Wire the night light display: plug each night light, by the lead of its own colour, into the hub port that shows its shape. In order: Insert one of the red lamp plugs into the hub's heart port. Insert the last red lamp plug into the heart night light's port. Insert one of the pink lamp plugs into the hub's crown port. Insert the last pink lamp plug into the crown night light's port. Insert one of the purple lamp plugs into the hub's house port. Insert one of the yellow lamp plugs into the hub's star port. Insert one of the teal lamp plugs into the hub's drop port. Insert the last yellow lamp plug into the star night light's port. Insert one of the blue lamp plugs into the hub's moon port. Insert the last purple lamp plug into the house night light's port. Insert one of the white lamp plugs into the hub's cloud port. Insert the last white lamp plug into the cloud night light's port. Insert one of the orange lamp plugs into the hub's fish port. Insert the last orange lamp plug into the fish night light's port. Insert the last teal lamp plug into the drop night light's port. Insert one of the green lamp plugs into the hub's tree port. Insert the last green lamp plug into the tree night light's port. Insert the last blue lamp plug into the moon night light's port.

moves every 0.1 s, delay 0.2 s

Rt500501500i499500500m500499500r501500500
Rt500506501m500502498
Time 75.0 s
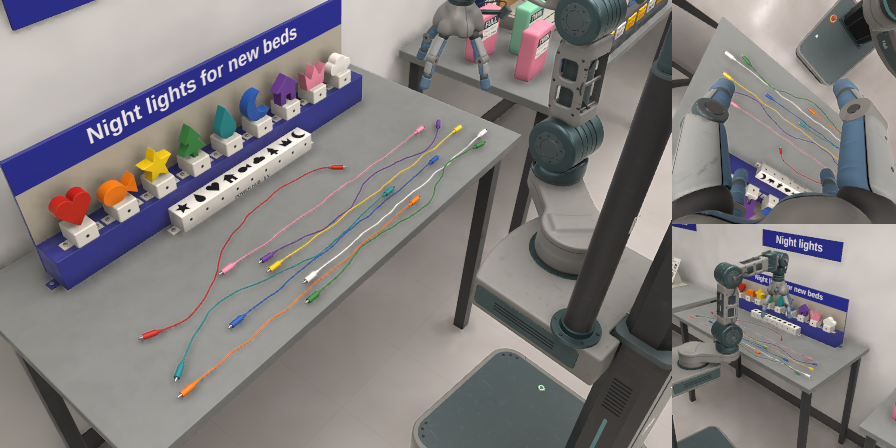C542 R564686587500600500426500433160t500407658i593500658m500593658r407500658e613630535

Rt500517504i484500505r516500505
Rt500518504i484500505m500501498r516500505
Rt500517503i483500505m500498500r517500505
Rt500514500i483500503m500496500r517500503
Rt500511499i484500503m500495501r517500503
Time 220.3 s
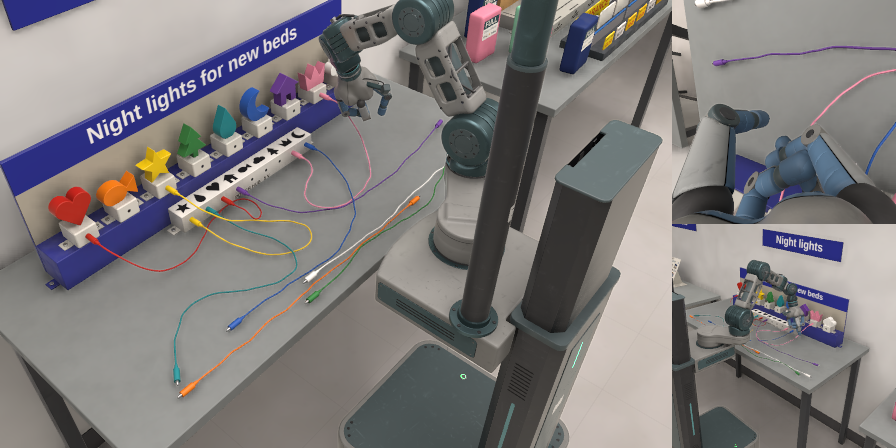C542 R520738620530592524406532492019t500461657i484500627m500498644r522500596e541641560

R539511521502517495500
R540511522501517496500
R540511522501516496500
R539511521501516495500
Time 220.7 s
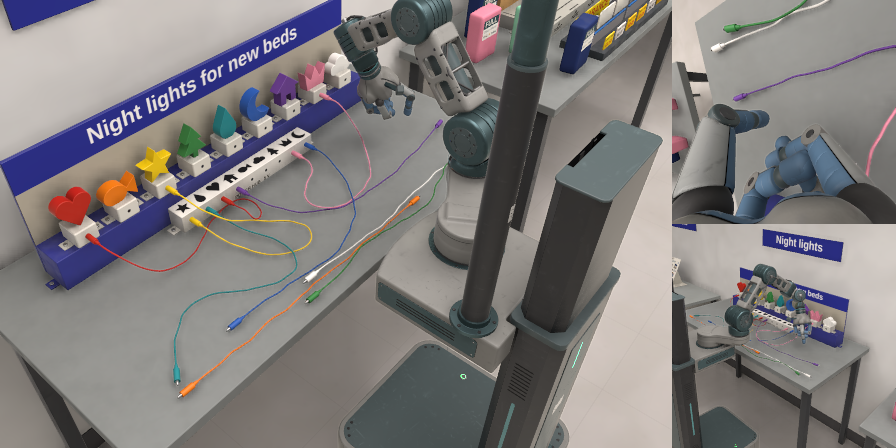C542 R538743629541590516409539517019t500461657i484500627m500498644r522500596e541645568

R536510519501515495500
R531509517500513496500
R525507514500510497500
R520506511500508497500
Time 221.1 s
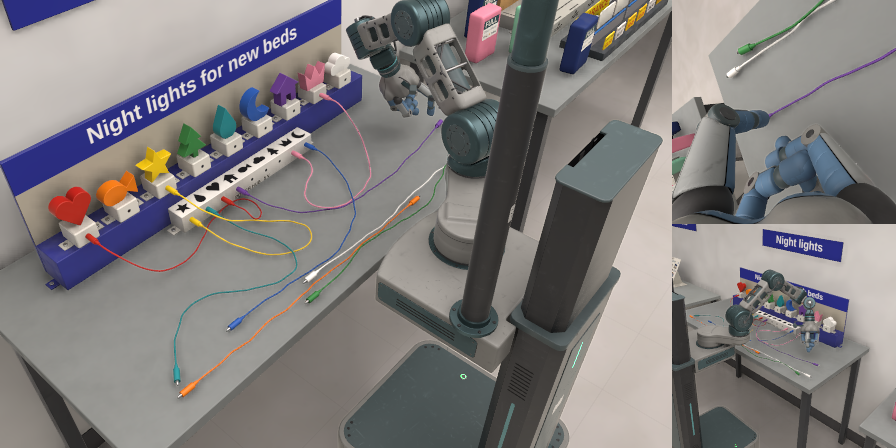C542 R555747637550587506418544537019t500461657i484500627m500498644r522500596e542652579

R514504508501505498500
R508502505501502499500
R504501502
hold
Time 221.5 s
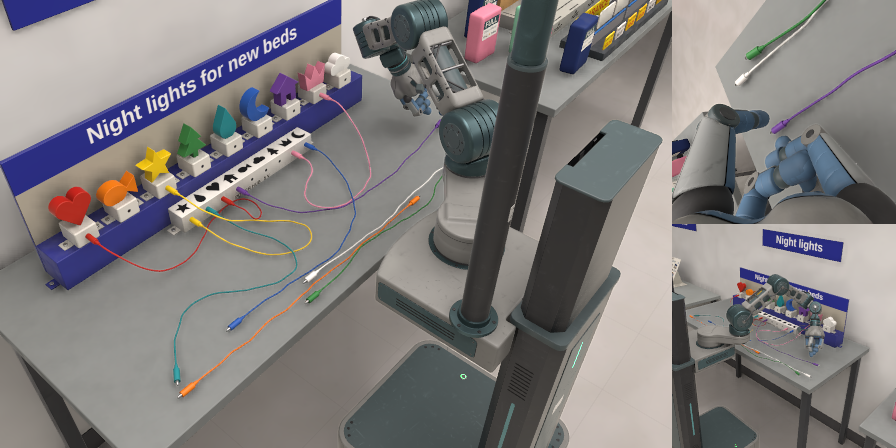C542 R563750641553585500424547545019t500461657i484500627m500498644r522500596e543658586

R500500500500500500500
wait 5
R500500499
hold
hold
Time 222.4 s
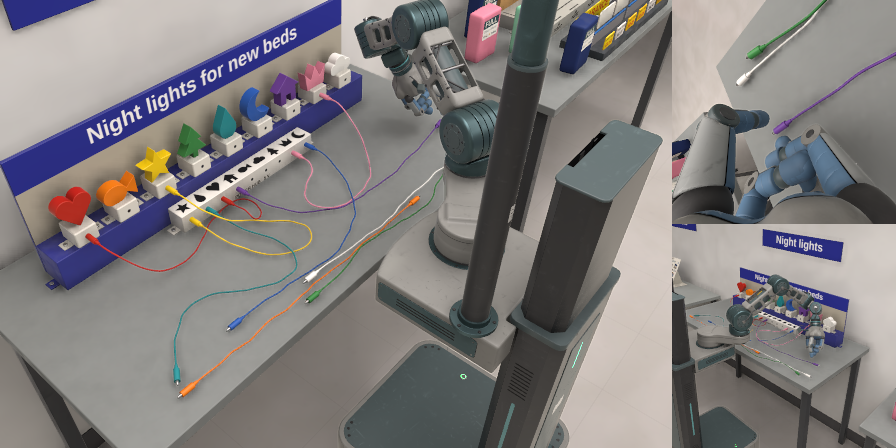C542 R564750641553585500424547546019t500461657i484500627m500498644r522500596e543658586

hold
R500503501
R502508502
R504515504e503511506
R505519505
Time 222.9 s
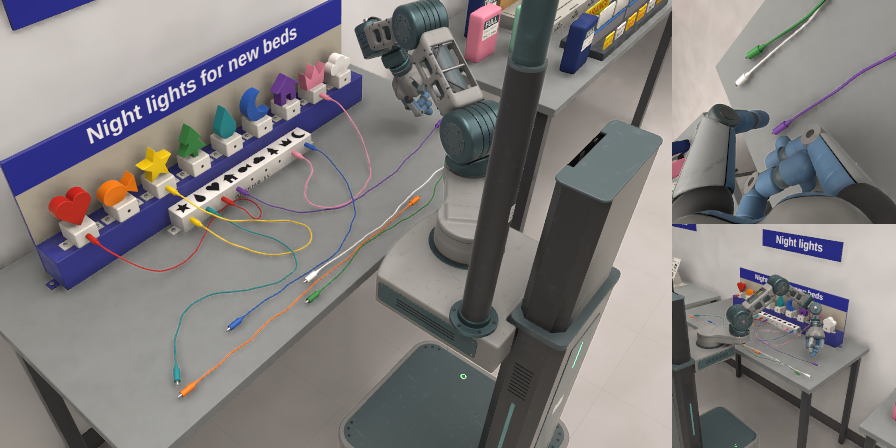C542 R564751641553585500424547545019t500461657i484500627m500498644r522500596e543659586

R504520503
R501517501500499500500
R500512500
R500507500
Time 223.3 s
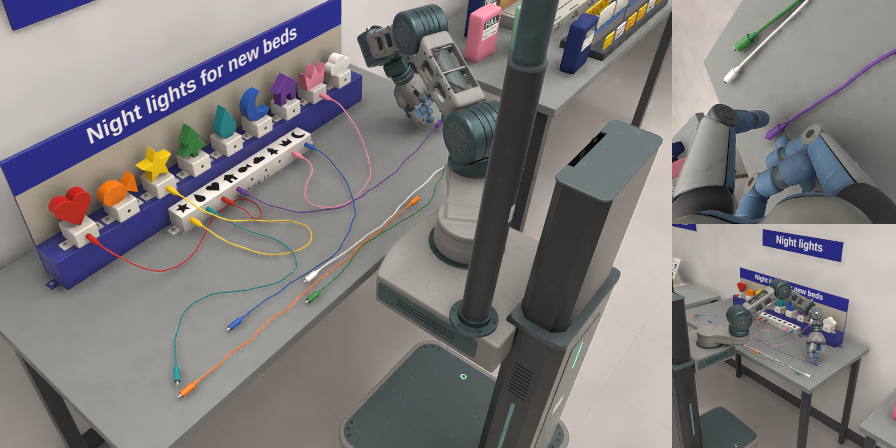C542 R565759643553585500424547545019t500461657i484500627m500498644r522500596e544663589

R500503500500500500500
hold
hold
Rt500509500
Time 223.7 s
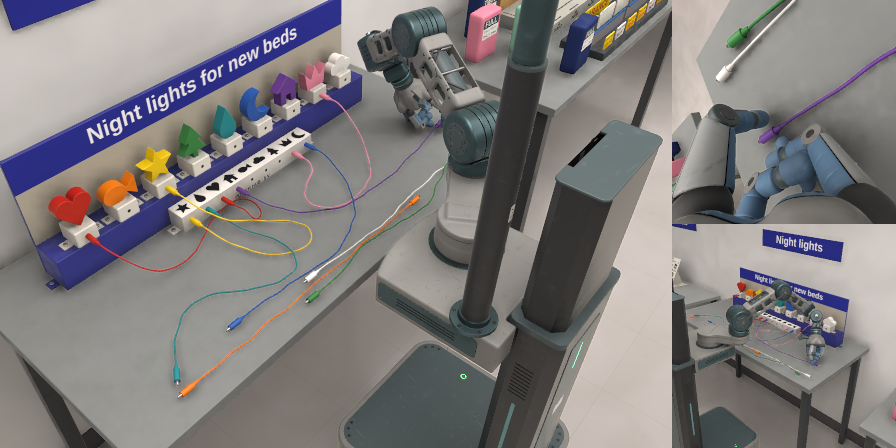C542 R565761643553585500424547545019t500461657i484500627m500498644r522500596e544665590

Rt500512502
Rt500512501
Rt500510500
Rt500509499
Rt500509498
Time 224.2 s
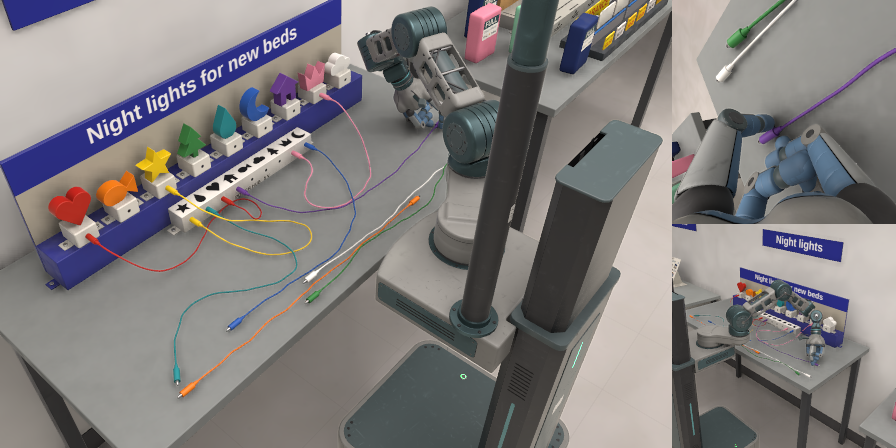C542 R565761643553585500424547545008t500471659i484500627m500498644r522500596e544665590

Rt500511497
Rt500512495
Rt500513494
Rt500514493
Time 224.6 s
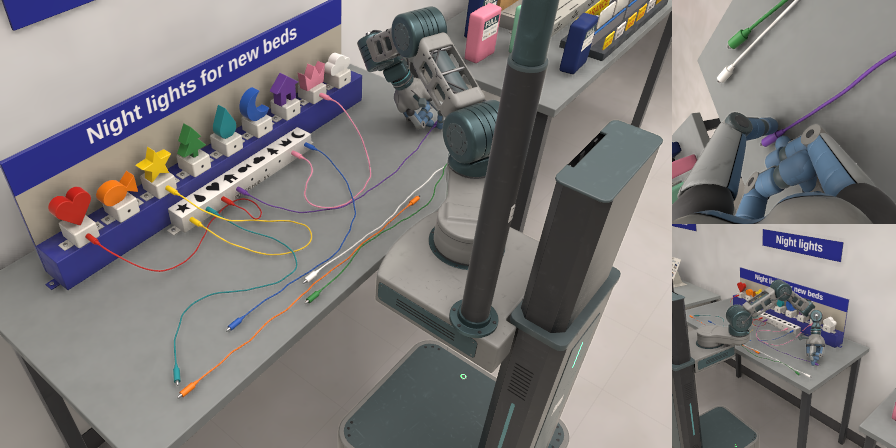C542 R565761642553585500424547545004t500476659i484500627m500499644r522500596e544665590

Rt500514493
Rt500514492m500490492
hold
R499496501
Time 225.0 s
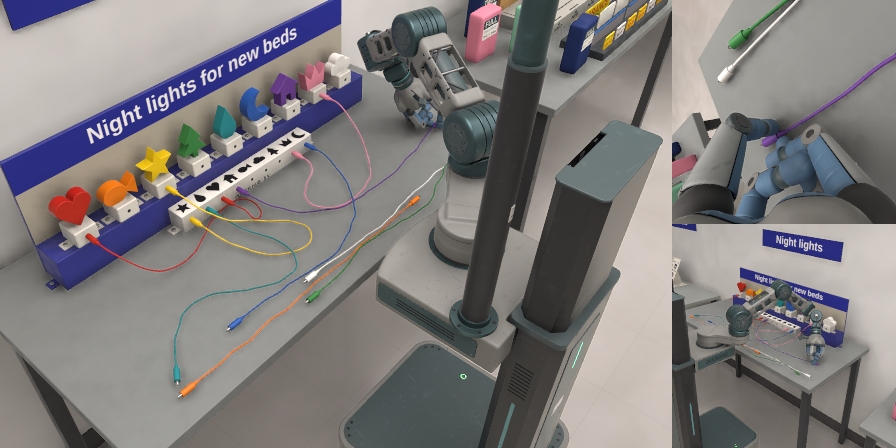C542 R566761642553585500424548545003t500478658i484500628m500500645r522500596e544665590

R499489500500499501500t500513494
R494479497501495502500t500512495
R488473492502491503500
R478473487502487504500
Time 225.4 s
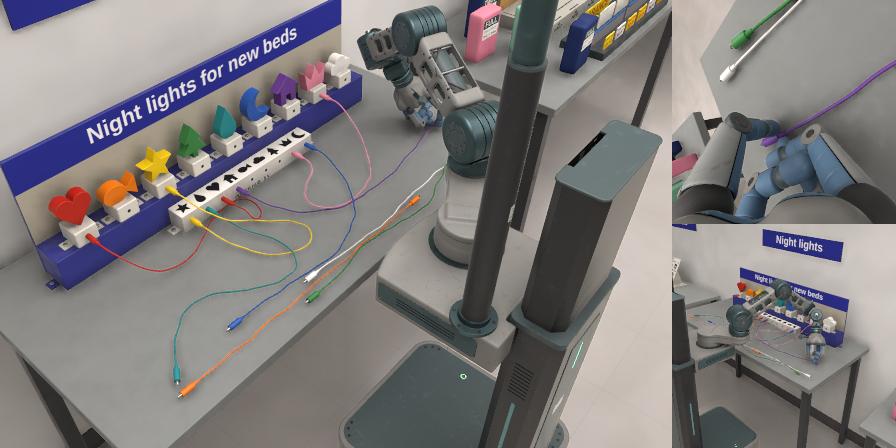C542 R565759643553585501424547544003t500479656i484500628m500501645r522500596e544664589

R470476483502484505500
R465481481501482505500
R464485480501482505500
R463487480501483506500e508484473
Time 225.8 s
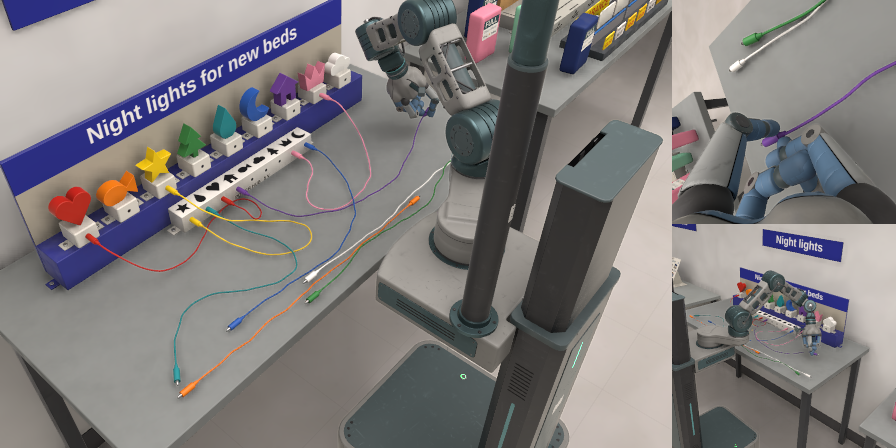C542 R556748638547588513414541531003t500479657i484500628m500501645r522500596e546651578

R463488480500483506500
R464489480500482506500
R462489481499482506500
R463489480499483506500
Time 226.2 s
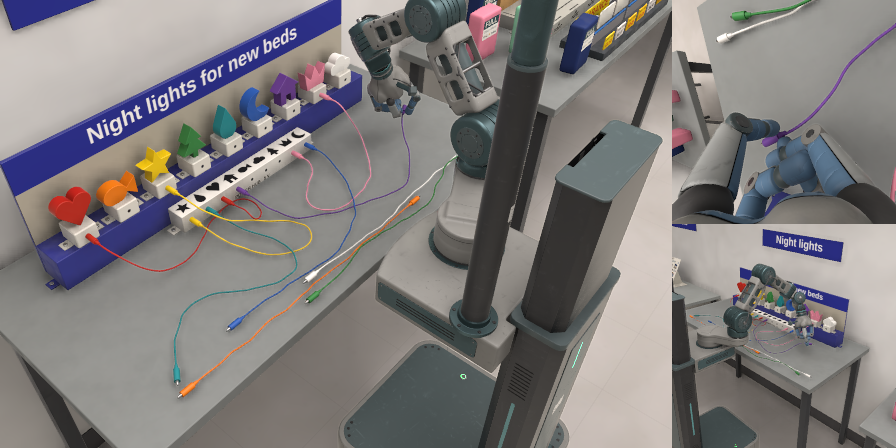C542 R540742630534590526406534507003t500479657i484500628m500501645r522500596e548643566

R464489480499483507500
R464490481498482507500
R464489481498482506500
R464489481498482505500
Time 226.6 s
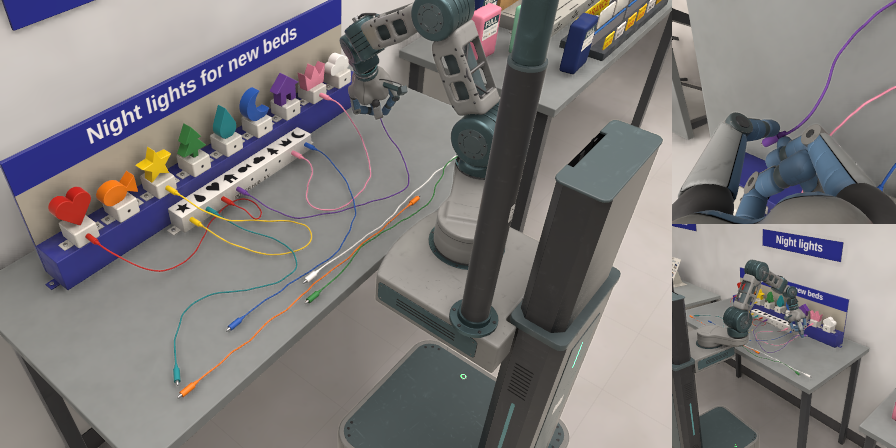C542 R523737622518593533405525482003t500479657i484500628m500501645r522500596e551638558

R463489481497482506500
R463489482497482506500
R464490482497483505500
R464491482496482505500
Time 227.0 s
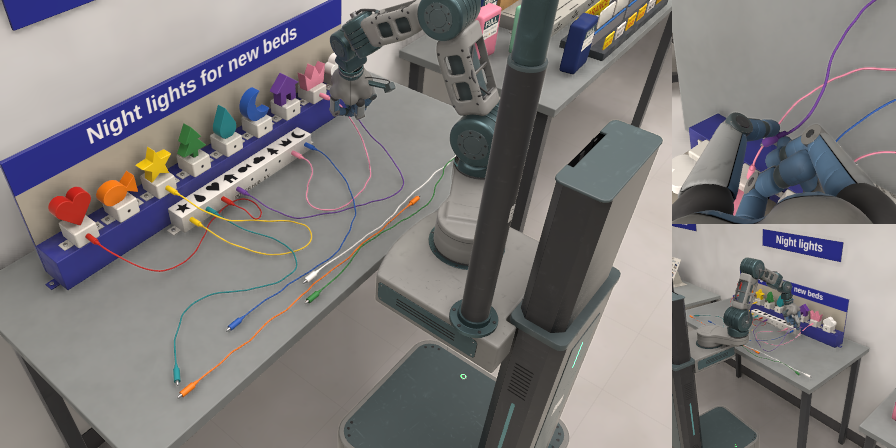C542 R506733614501595532412516456003t500479657i484500628m500501645r522500596e552635553

R465494484496482505500
R469502495496484505500
R472510506496486504500
R477512513497491503500
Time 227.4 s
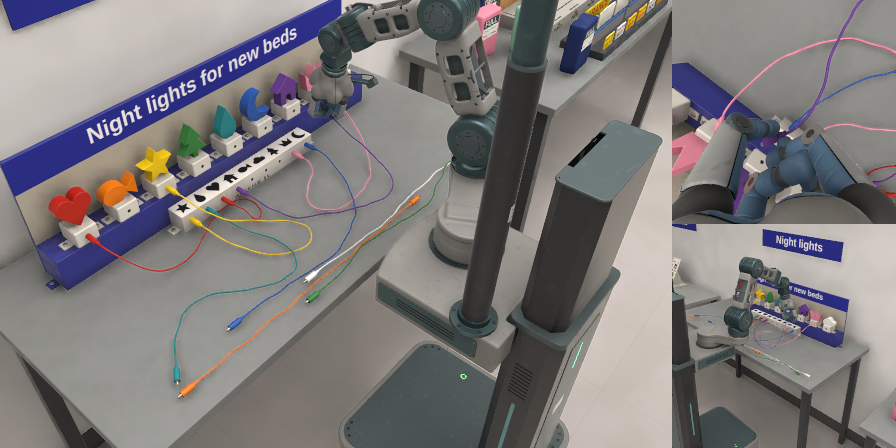C542 R490729607486596526426508434003t500479657i484500628m500501645r522500596e551635552

R482511514499495502500
R488507510
R493504506500500500500
R497502503
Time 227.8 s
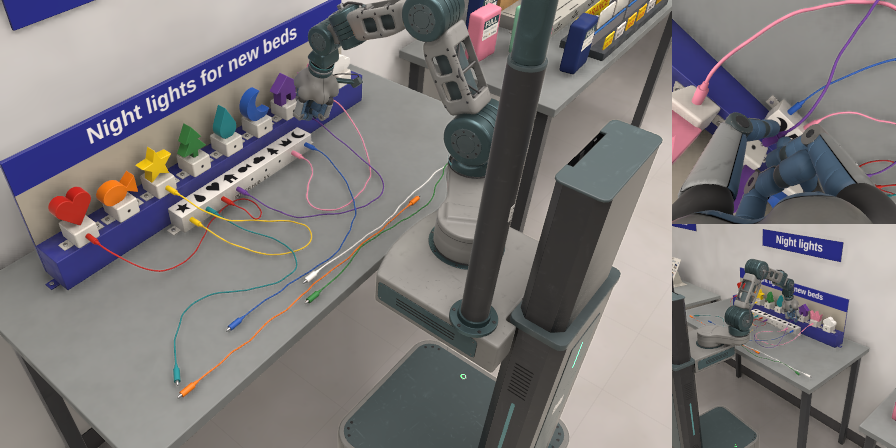C542 R480733611479596520436502423003t500479657i484500628m500501645r522500596e545639559

hold
hold
R500499500
hold
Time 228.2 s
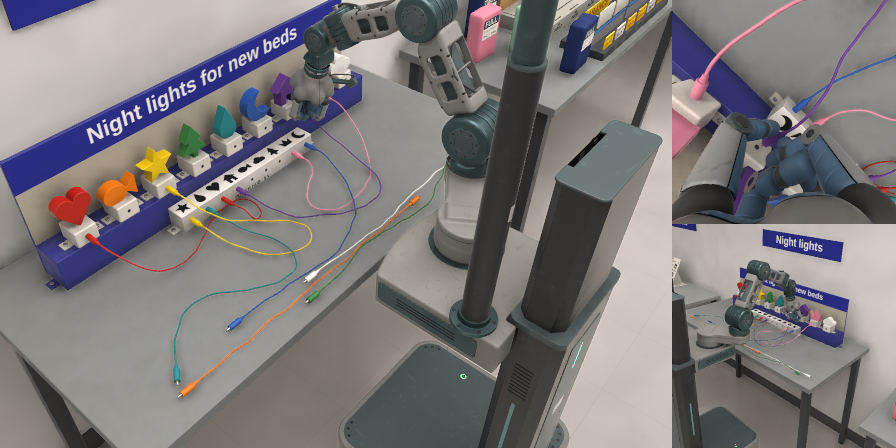C542 R478735613479596520436502423003t500479657i484500628m500501645r522500596e542640560

hold
R500500500
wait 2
R499501503500496500500
R498501506500493500500
R497501507500495500500e501506506
R497500504
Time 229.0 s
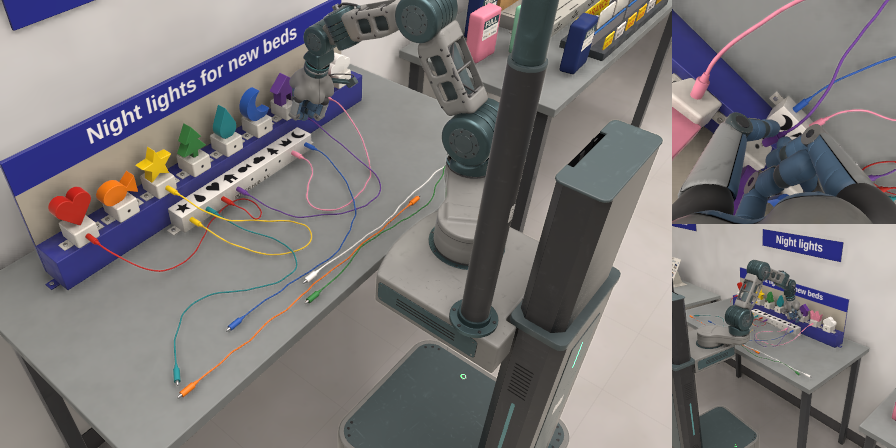C542 R477735613479596519438502422003t500479657i484500628m500501645r522500596e542640561

R497499502
R496500502
R496500503
R497500503
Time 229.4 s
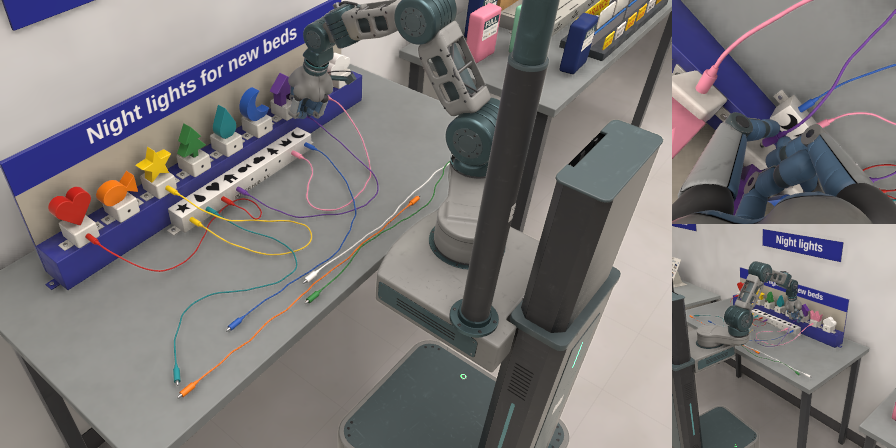C542 R476735615478596518441502419003t500479657i484500628m500501645r522500596e542642563

R497500502
hold
hold
hold
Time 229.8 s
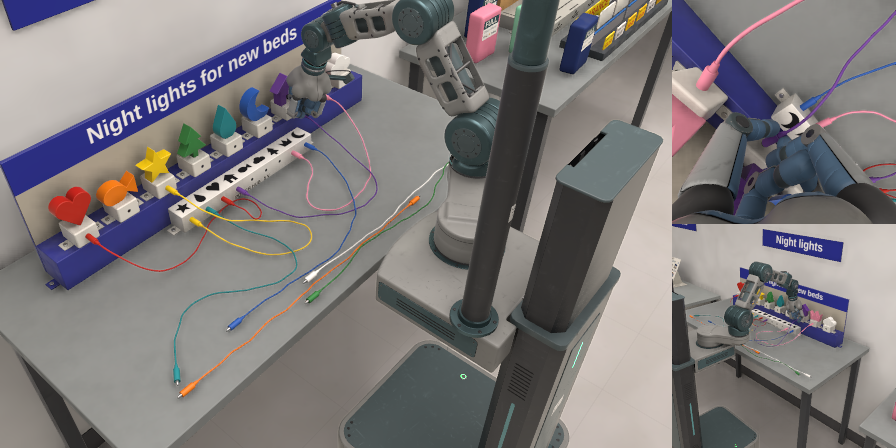C542 R475735616478596518442502419003t500479657i484500628m500501645r522500596e541643563

R498500502
R497500503
R496500504
R496499503
R497499503
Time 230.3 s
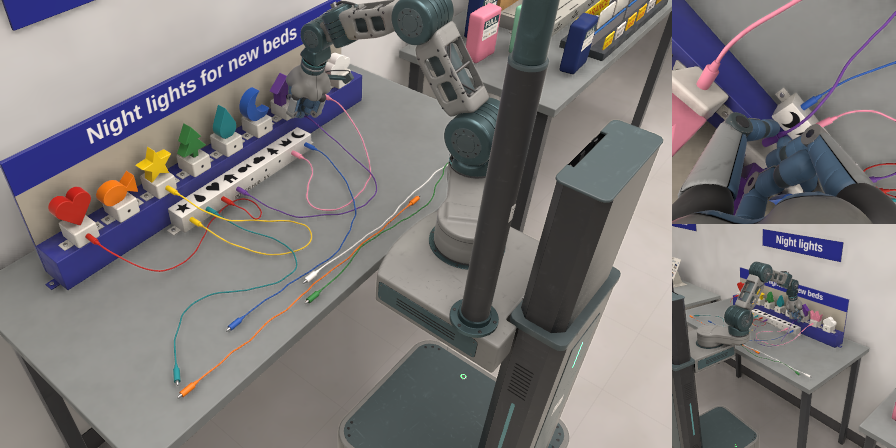C542 R475735616478596518441502419003t500479657i484500628m500501645r522500596e541643563

R497500503
hold
hold
R498500501
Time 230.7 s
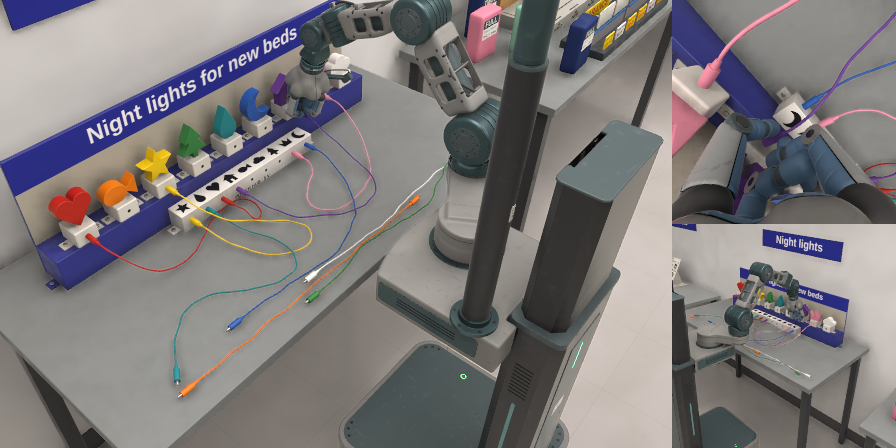C542 R475735617478596518441502419003t500479657i484500628m500501645r522500596e540643564

R500499500
R500499499
hold
hold
Rt500487500m500491496
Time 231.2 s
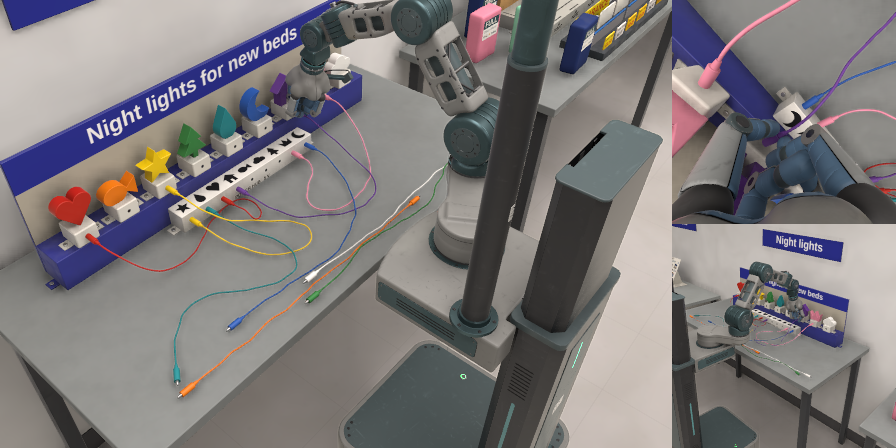C542 R475735616478596518441502419003t500479657i484500628m500501645r522500596e541643563

Rt500491497m500489491
Rt500491497
Rt500488499m500491491
Rt500490502
